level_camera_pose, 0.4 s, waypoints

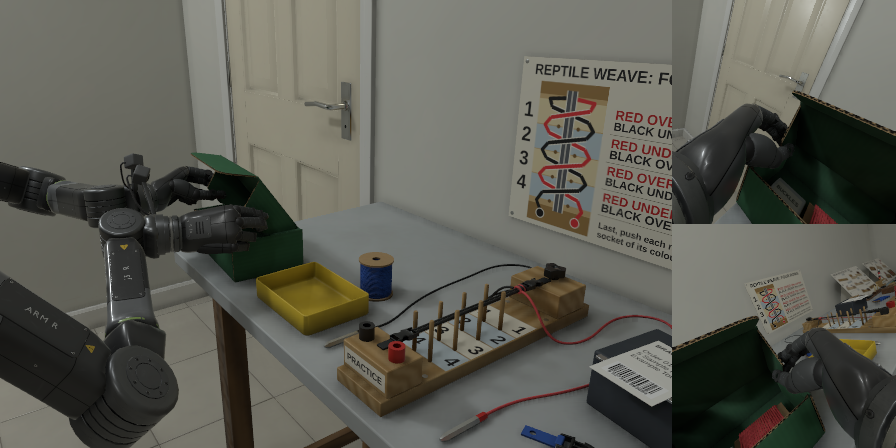R -143 339 936, 58 34 74, 81 -36 -47, 1, tips 19 38 124, 26 58 128, 7 50 123, -10 43 56, -22 42 51. L -239 333 1101, 91 36 20, 6 37 -93, 4, tips 18 -42 123, 22 -66 125, 6 -56 127, -10 -43 56, -22 -42 51. Base. Camera 440, 0 34 94, 100 1 0
R464585484558534574581464453001t500500500i500500500m500500500r500500500l500500500 L440583525591536520506537407004t500500500i500500500m500500500r500500500l500500500 B500500500

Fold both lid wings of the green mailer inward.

R466587482554536576583463458000t492510496i497484495m499499500 L440585523591536520506537407000t496493497i501508498m499509496
